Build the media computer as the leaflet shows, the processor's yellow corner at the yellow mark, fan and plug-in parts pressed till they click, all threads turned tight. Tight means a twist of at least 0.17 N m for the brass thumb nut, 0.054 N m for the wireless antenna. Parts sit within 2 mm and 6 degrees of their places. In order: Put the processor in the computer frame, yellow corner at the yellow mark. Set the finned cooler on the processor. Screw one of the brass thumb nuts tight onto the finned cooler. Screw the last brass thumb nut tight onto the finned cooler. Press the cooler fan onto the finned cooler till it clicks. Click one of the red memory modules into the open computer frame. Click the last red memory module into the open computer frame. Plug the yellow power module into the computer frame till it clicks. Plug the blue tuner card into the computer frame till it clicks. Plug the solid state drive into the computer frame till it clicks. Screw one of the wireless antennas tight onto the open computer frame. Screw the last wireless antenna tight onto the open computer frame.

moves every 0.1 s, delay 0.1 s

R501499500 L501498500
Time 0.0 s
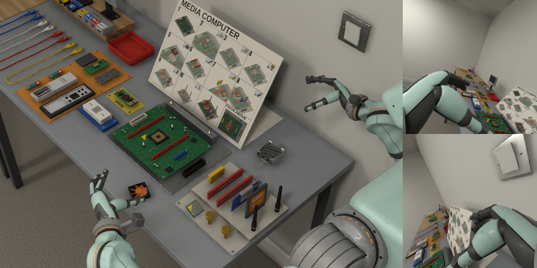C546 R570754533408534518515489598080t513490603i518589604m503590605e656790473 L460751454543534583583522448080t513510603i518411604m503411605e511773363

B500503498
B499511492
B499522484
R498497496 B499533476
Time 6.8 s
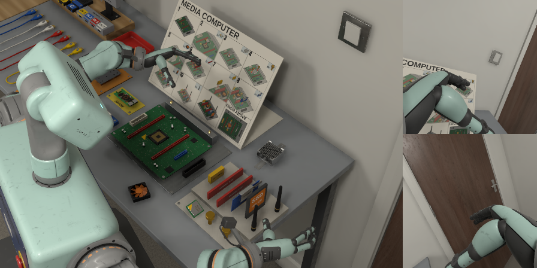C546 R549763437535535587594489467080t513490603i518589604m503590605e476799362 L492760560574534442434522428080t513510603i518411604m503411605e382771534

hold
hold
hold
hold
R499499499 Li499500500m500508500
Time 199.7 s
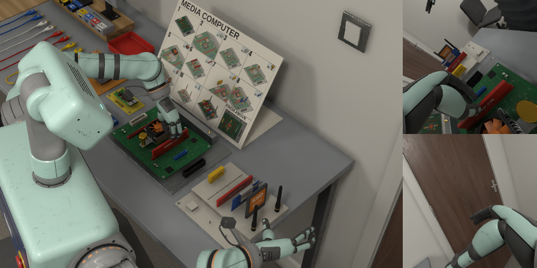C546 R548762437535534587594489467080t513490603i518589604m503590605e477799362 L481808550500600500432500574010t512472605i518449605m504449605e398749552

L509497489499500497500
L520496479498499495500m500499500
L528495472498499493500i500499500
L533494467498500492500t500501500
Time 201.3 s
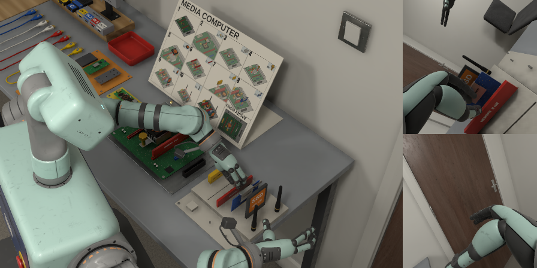C546 R548763437535534587594489467080t513490603i518589604m503590605e476799362 L525810506535593487436534569014t512473604i518447605m503447605e425774538

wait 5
L499499500
hold
hold
hold
L499504500
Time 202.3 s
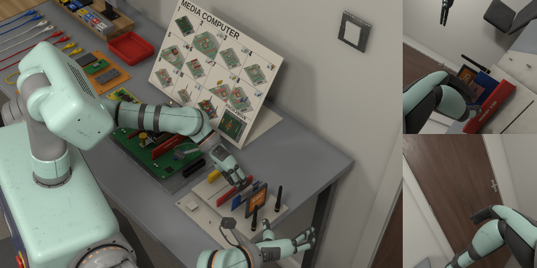C546 R548763437535534587594489467080t513490603i518589604m503590605e476799362 L525811507535593487436534569014t512473604i518447605m503447605e425774537

L499508501500501499500
L499509500
L500509500t500497500i500502500m500503500
L500505500t500495500i500505500m500505500
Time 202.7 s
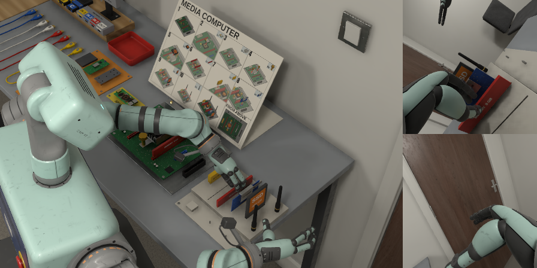C546 R548763437535534587594489467080t513490603i518589604m503590605e476799362 L525813507536592486437535570014t512473604i518447605m503447605e425776536

hold
L499499499t500495500i500505500m500505500
Lt501500500i500505500m500501500
hold
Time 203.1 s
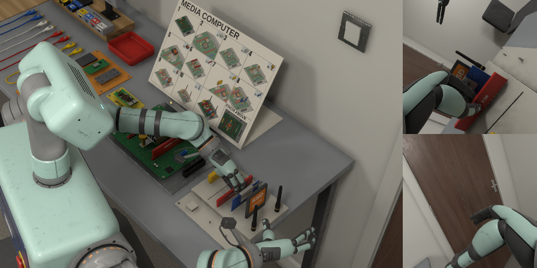C546 R548763437535534587594489467080t513490603i518589604m503590605e476799362 L525816507536592486437535570006t512470605i518452605m503451606e425776535

Lt501494498i500502499m500502499
Lt501489497i499504498m500503499
Lt501487496i499506497m500504498
L499497499
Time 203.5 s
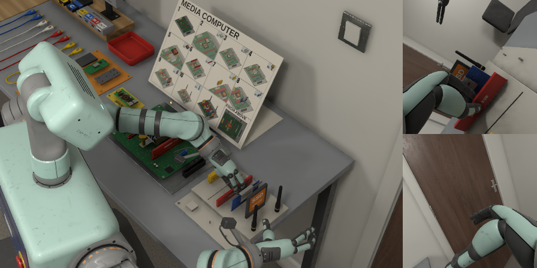C546 R548763437535534587594489467080t513490603i518589604m503590605e476799362 L525816507536592486437535570004t513469605i518453606m503452605e425776535

L499489499
L498480501
L490475509501500501500
L481474517
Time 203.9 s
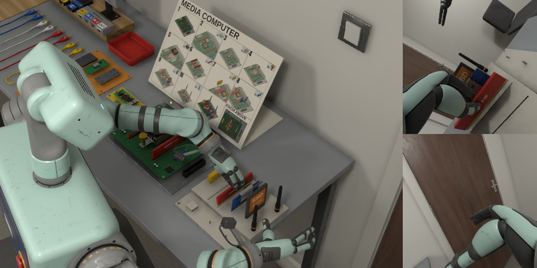C546 R548763437535534587594489467080t513490603i518589604m503590605e476799362 L525813507536592486437535570003t512468604i518453605m503452605e424775537

L472479525501500501500
L466484531502500502500
L465488533502500502500
L464491534502500502500
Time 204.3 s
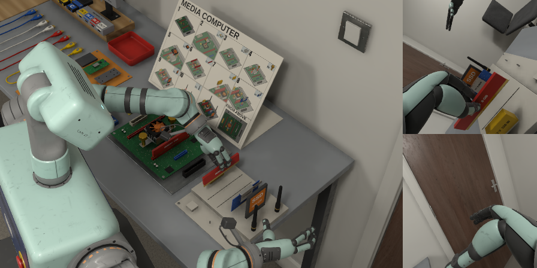C546 R548763437535534587594489467080t513490603i518589604m503590605e476799362 L514803518534593489436531570003t512468604i518453605m503452605e414767544

L464493534502500502500
L464493534502500502500
L464493534502500502500
L463493534502500502500
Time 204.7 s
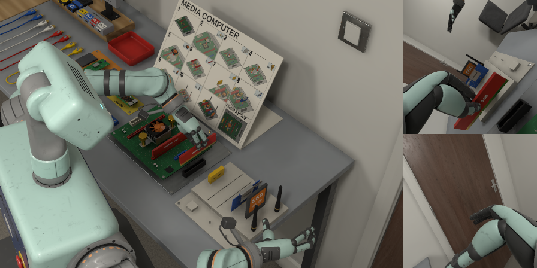C546 R548763437535534587594489467080t513490603i518589604m503590605e476799362 L498800534532595492435528571003t512468604i518453605m503452605e400759548

L463493534502500502500
L464494534502500503500
L464494535503500503500
L464495534503500502500
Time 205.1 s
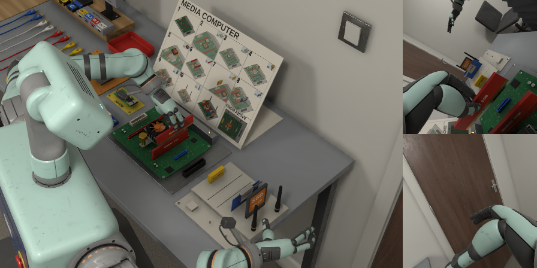C546 R548762437535534587594489467080t513490603i518589604m503590605e477799362 L482798549529596495435524572003t512468604i518453605m503452605e388752548

L465500533502500502500
L467507531502500502500
L473518525502500502500
L480526518
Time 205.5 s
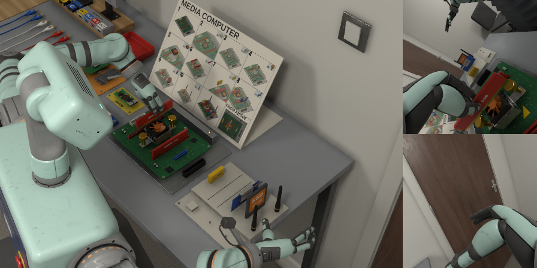C546 R548763437535534587594489467080t513490603i518589604m503590605e477799362 L469797563527596498434520573003t512468604i518453605m503452605e382747547

L488526510501500501500
L495521503
L499512500
hold
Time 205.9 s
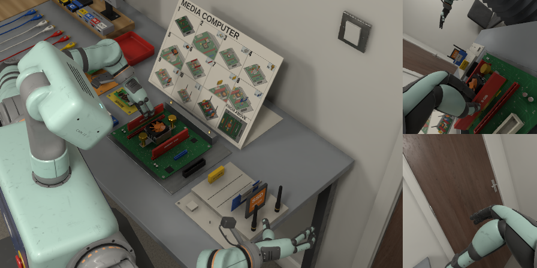C546 R548763437535535587594489467080t513490603i518589604m503590605e477799362 L462809570525597499434518573003t512468604i518453605m503452605e383753546

hold
L499498498
hold
L499501499
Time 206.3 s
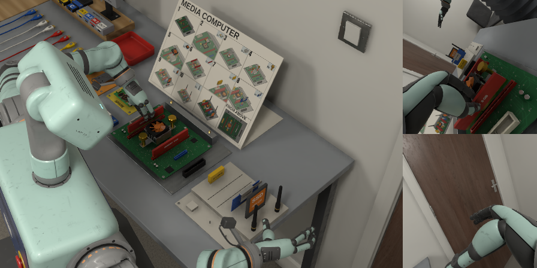C546 R548763437535534587594489467080t513490603i518589604m503590605e477799362 L462811570525597499434518573003t512468604i518453605m503452605e383754545

L500504499501500501500
L500505499
L499504499
hold
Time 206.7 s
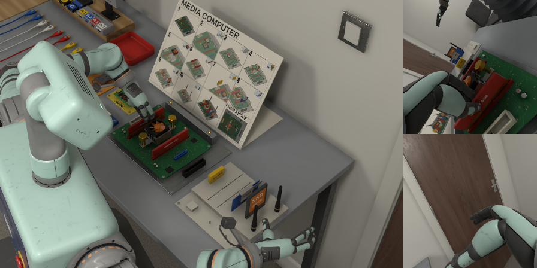C546 R548763437535535587594489467080t513490603i518589604m503590605e477799362 L462813570524597500434517573003t512468604i518453605m503452605e384755545

hold
hold
hold
hold
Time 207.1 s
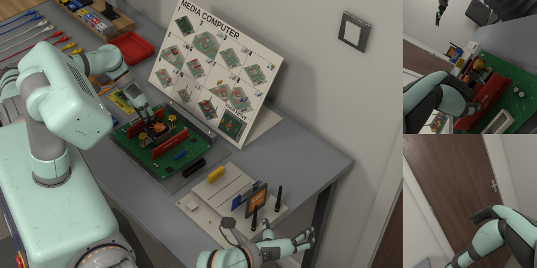C546 R548763437535534587594489467080t513490603i518589604m503590605e477799362 L462813570524597500434517573003t512468604i518453605m503452605e384755545

L500498498
hold
hold
L499501499t501485494i499509496m501504498
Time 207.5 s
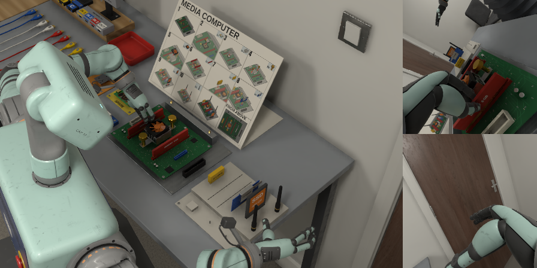C546 R548763437535535587594489467080t513490603i518589604m503590605e477799362 L462813570524597500434517573003t512468604i518453605m503452605e384755545

L499504499t503474487i499517492m501508497
L499505499t506463476i498525485m501513493
L499507500i499525485
L498509500m500514493
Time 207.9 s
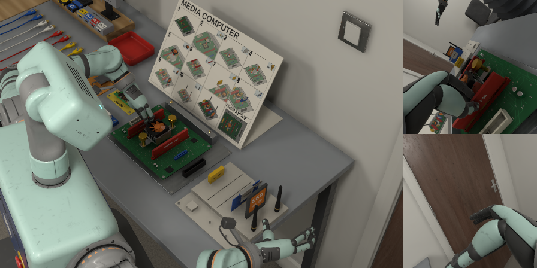C546 R548763437535534587594489467080t513490603i518589604m503590605e477799362 L462814570525597500434517573000t512466603i517453605m504452605e384756545

L498512500
L498514500t507465477
L498516501
hold
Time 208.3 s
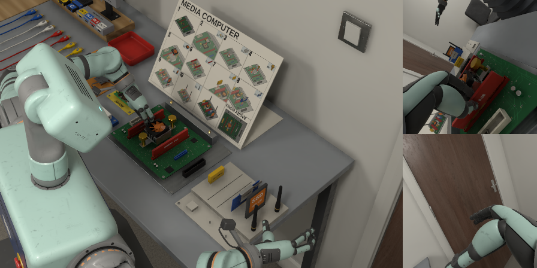C546 R548762436535534587594489467080t513490603i518589604m503590605e476799362 L461815570525597500434517573000t511464603i518452605m504451605e385757545

L498514500
hold
hold
L499510499
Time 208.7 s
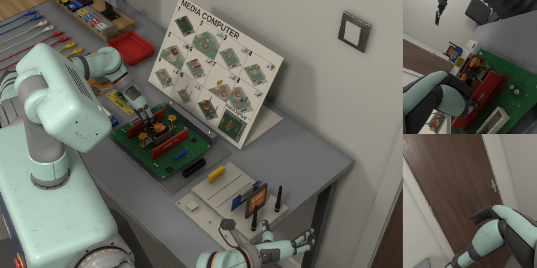C546 R548763436535534587594489467080t513490603i518589604m503590605e476799362 L461815570525597500434517573000t511464602i518452605m504451605e385757544

L499506499e501499501
L499502498e500497502
L500500498t505474485i499521490m500512494e499498501
L499499498t501490496i499507497m500504498
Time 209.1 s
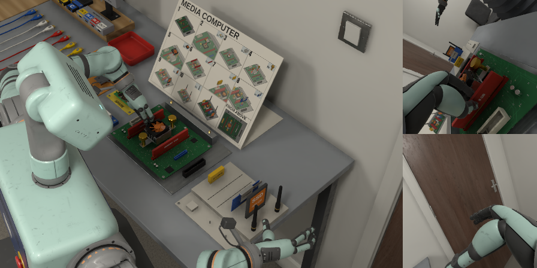C546 R548763437535535587594489467080t513490603i518589604m503590605e477799362 L461815570525597500434517573000t511464603i518452605m504451606e384756545

Lt499500500i500499500m500499500
Lt500501500i501499500
L500499498t500501500i501499500m501499500
Lt501502500i500498500m500498500
Lt501502500i500497500m500497500
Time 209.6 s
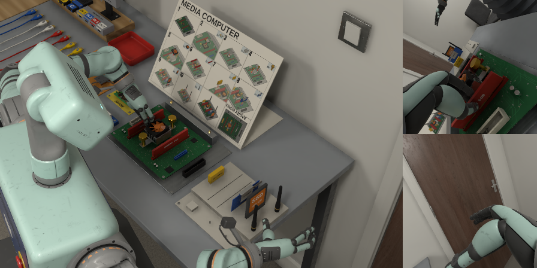C546 R548763437535534587594489467080t513490603i518589604m503590605e477799362 L461815570524597500434517573005t510467603i518449606m504449606e384756545

Li500498500m500498500
Li500500499
Li500501500m500499500
L500496498
L500488498
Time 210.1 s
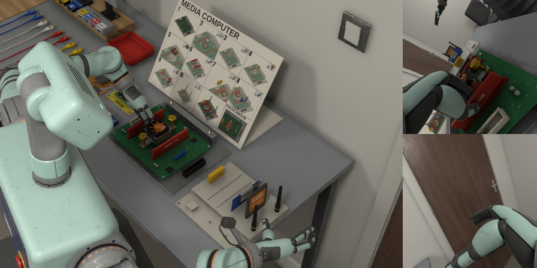C546 R548762437535534587594489467080t513490603i518589604m503590605e477799362 L461815570524597500434517573008t511468603i518448605m504448605e384756545

L502479497m500498500
L508474491501500499500
L515474484502500499500t500504500i500499500
L523480475502500499500t501505501
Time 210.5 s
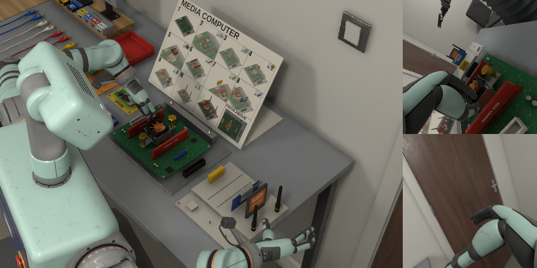C546 R548762437535534587594489467080t513490603i518589604m503590605e477799362 L464806568525597501434516573009t511469603i518448606m504446605e382752546

L531487469503500499500t501505501i500498500m500499500
L535493466503500499500t501504501
L536498464503499499500t501503501i500498500m500499500
L535501464504499498500
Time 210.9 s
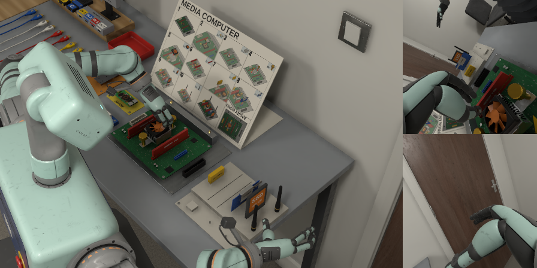C546 R548763437535535587594489467080t513490603i518589604m503590605e477799362 L477802554525597505434513574016t512474604i518446606m504446605e385750547

L535501464504500498500t501502500i500498500m500499500
L536501464504500498500
L536502464503499498500t500502500m500498500
L535502464503499499500i500499500
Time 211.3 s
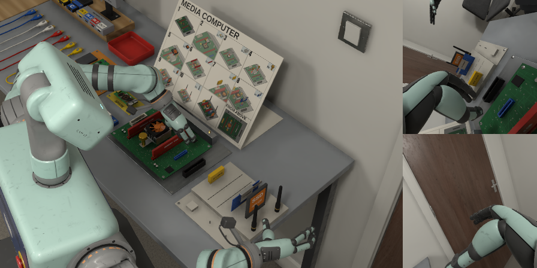C546 R548762437535535587594489467080t513490603i518589604m503590605e477799362 L493804539528595512433510574019t513476604i518444606m504445605e394755548

L534503465504499499500t500502500i500498500m500498500
L533505467504500498500
L530507469503500498500
L521510478t500501500
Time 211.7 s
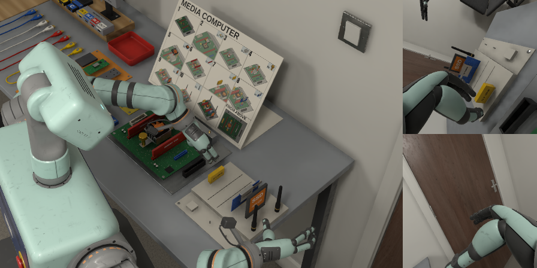C546 R548763437535535587594489467080t513490603i518589604m503590605e477799362 L506806526529594516433508574023t513478604i518443606m504443605e408763547

L512511487501500500500
L505507494501500500500
hold
hold
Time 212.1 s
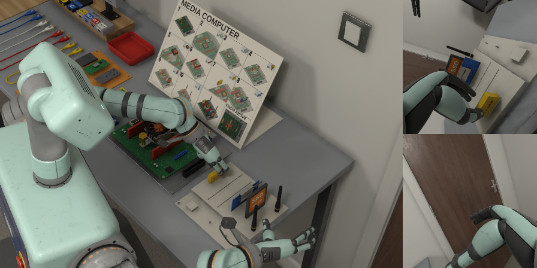C546 R548763437535534587594489467080t513490603i518589604m503590605e477799362 L513810520529594518433506574024t512479604i518442606m504442605e415768544

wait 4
L499499500
hold
hold
hold
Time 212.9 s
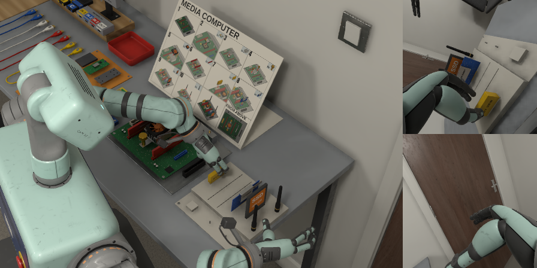C546 R548763437535534587594489467080t513490603i518589604m503590605e477799362 L513810520529594518433507574024t512479604i518442606m504442605e415768544

L499504500
L499509500500500499500
L499510499
L499509499t500497500i500504500m500503500
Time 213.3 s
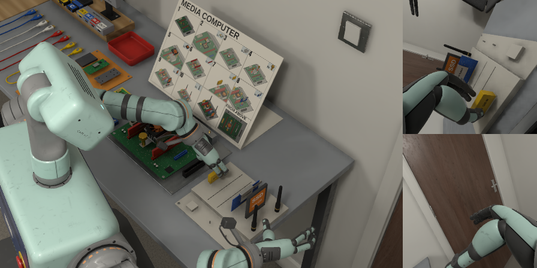C546 R548763437535534587594489467080t513490603i518589604m503590605e477799362 L513813520530594518433507574024t512479604i518442606m504442605e415769543

L500505499t500495500i500506500m500505500
Lt500495500i500506500m500505500
Lt500496500i500507500m500506500
Lt500496500i500507500m500505500
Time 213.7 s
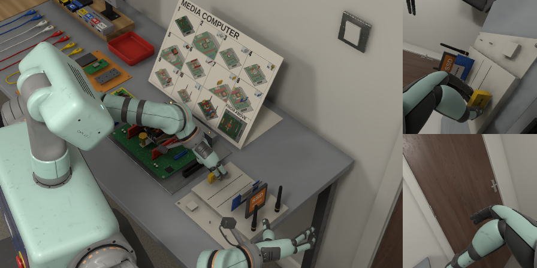C546 R548763437535534587594489467080t513490603i518589604m503590605e477799362 L513816520530594518433507574015t513475604i518447606m504447605e414770542

Lt500496500i500507500m500506500
Lt500501500i500502499m500506500
Lt500497499i500505498m500501499
Lt501492497i500507497m500501498
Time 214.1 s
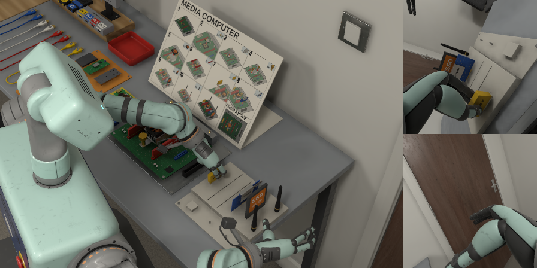C546 R548763437535534587594489467080t513490603i518589604m503590605e477799362 L513815520530594518433507574009t513474605i518452606m504452607e414770542

Lt501488496i499509497m500502498
Lt501488496i499509497m500504498
L498497500t501489497
L498490500
L496483502i499510496
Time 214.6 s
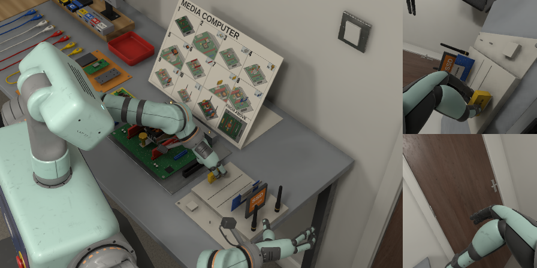C546 R548763437535534587594489467080t513490603i518589604m503590605e477799362 L513816520530594518433507574008t513472604i518452606m504451605e414770542

L488478510
L478479519
L470482527
L465485532
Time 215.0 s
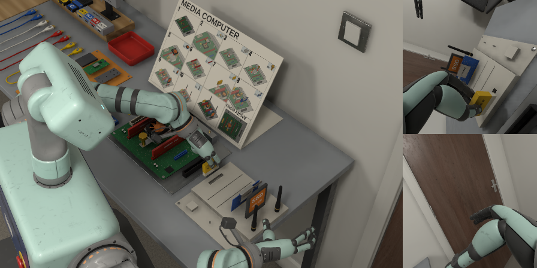C546 R548763437535534587594489467080t513490603i518589604m503590605e477799362 L509809523530594518433507574007t513472604i518453606m503452605e409764546

L463487534e464477505
L463489534
L463489534
L463489534
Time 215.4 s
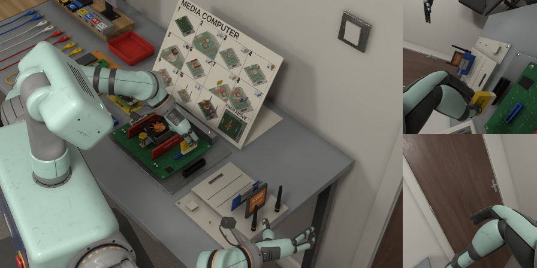C546 R548762437535534587594489467080t513490603i518589604m503590605e477799362 L494803538530594518433507574007t513472604i518453606m503452605e393753549

L463489534
L463489534
L463490534
L463491534
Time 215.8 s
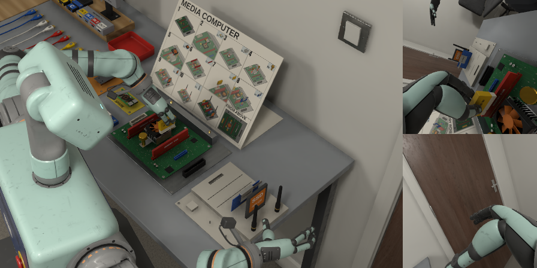C546 R548763437535534587594489467080t513490603i518589604m503590605e477799362 L478799554530594518433508574007t513472604i518453606m503452605e381744548

L464496533
L466503531
L472514525
L479524518
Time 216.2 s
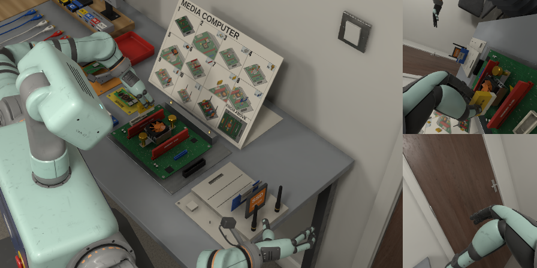C546 R548763437535534587594489467080t513490603i518589604m503590605e477799362 L461797571531594518433508574007t513472604i518453606m503452605e374742545

L488526510
L495522503
L499512500
hold
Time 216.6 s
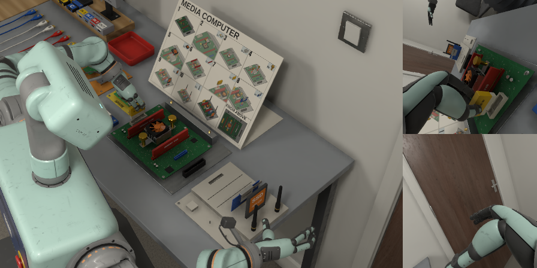C546 R548763437535535587594489467080t513490603i518589604m503590605e477799362 L455808577530594518433508574007t513472604i518453606m503452605e374749543

hold
L499498498
L499498498501499500500
L500499498502499501500
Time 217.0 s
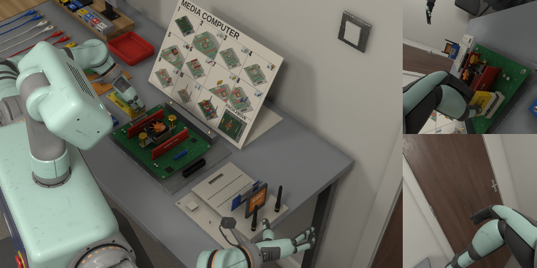C546 R548763437535534587594489467080t513490603i518589604m503590605e477799362 L455809577530594518433507574007t513472604i518453606m503452605e375750543

L501500498503499502500
L502500498504498502500
L501500498504498502500
L500502498503499501500
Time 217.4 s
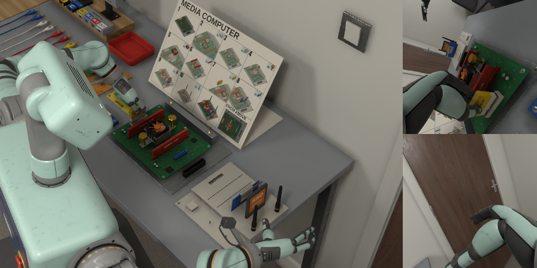C546 R548763437535535587594489467080t513490603i518589604m503590605e477799362 L455810576527593523431503572007t513472604i518453606m503452605e374749543

L500504498
hold
L499500499
hold
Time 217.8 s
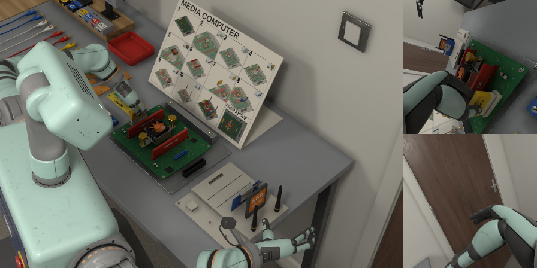C546 R548763437535534587594489467080t513490603i518589604m503590605e477799362 L455811576526593525430500572007t512472604i518453606m503452605e374749543

hold
L499502499t501486495i499510496
L499505499t502476490i499517493m500507497
L499507500t504470485i499521490m500509496
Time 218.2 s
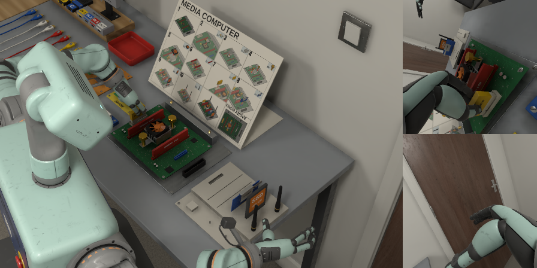C546 R548763437535534587594489467080t513490603i518589604m503590605e477799362 L455811576527593525430500572007t512472604i518453606m503452605e374749543

L499508500t505470485i500522489m501510495
L499509501
L499510502
L498508501
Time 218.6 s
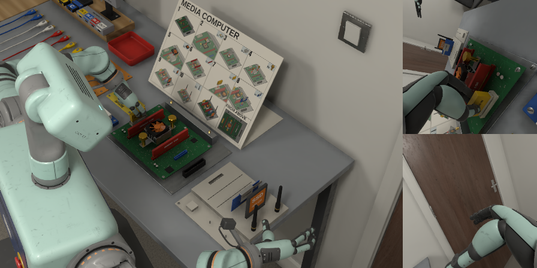C546 R548763437535534587594489467080t513490603i518589604m503590605e477799362 L455813576527593526430500572006t511471604i517453606m504452605e374751542

hold
hold
L499503500
L499499499t504477490i499517492m500508496
